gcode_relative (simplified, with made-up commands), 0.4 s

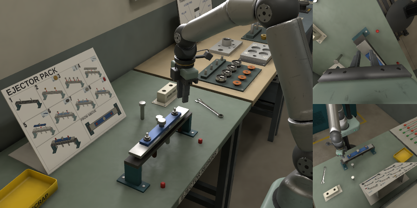R 512 -181 166, 0 0 -100, -84 55 0, 27. Camera 10 841 795, 44 -74 -50, -86 -52 1

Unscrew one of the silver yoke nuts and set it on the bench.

G91 G1 X2.2 Y42.9 Z6.5 A-0.3 B0.0 C-10.8 S26.5
